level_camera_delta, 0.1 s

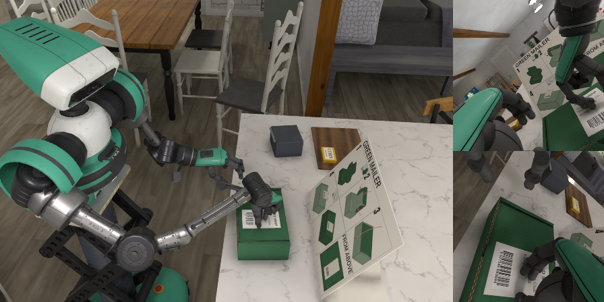R 101 866 769, 2 99 -13, 35 11 93, 23, tips 15 27 125, 24 65 125, 6 66 126, -10 41 66, -22 39 60. L 16 801 884, 55 83 4, -83 55 -4, 40, tips 15 -19 124, 24 -74 125, 6 -74 125, -10 -40 66, -22 -39 60. Base. Camera 961, 0 62 79, 100 0 0

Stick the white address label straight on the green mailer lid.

R499487498500500501501t500499500i500502501m500500500r500500500l500501500 L500499499500500500500t500500500i500500500m500500500r500500499l500500500 B500500500
